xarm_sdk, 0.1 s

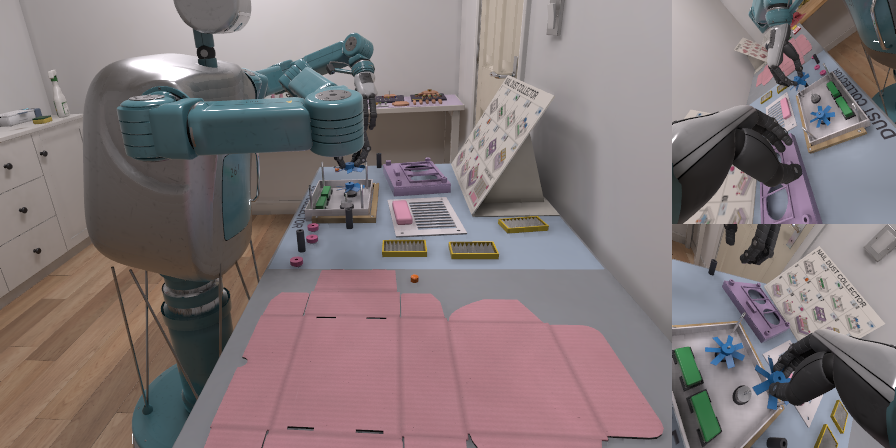R 402 91 125, 0 0 -100, 90 44 0, 16, tips 15 32 124, 24 62 125, 7 65 125. L 431 335 167, 0 0 -100, -33 94 0, 30, tips 15 -24 124, 23 -70 125, 6 -69 125. Base. Camera 513 -970 418, -13 91 -39, 99 11 -6
right.set_servo_cartesian([401.7, 90.8, 125.5, 179.8, 0.1, 116.3])
right.set_gripper_position(142)
right.move_thumb(15.0, 32.4, 124.4)
right.move_index(24.2, 62.3, 125.3)
right.move_middle(6.7, 64.5, 125.0)
left.set_servo_cartesian([430.7, 334.5, 167.2, -179.9, 0.0, -160.5])
left.set_gripper_position(265)
left.move_thumb(15.2, -24.3, 124.4)
left.move_index(23.5, -69.5, 125.2)
left.move_middle(6.3, -69.1, 125.2)
base.move(0.0, 0.0, 0.0)

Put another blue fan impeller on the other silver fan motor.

right.set_servo_cartesian([392.6, 96.8, 92.1, 179.9, 0.2, 119.3])
right.set_gripper_position(11)
right.move_thumb(16.0, 42.9, 120.9)
right.move_index(23.1, 56.4, 123.4)
right.move_middle(6.5, 59.7, 123.2)
left.set_servo_cartesian([430.8, 334.4, 167.2, -179.9, 0.0, -160.5])
left.set_gripper_position(270)
left.move_thumb(15.4, -23.9, 124.4)
left.move_index(23.5, -68.8, 125.5)
left.move_middle(6.3, -68.9, 124.8)
base.move(0.0, -0.1, 0.0)
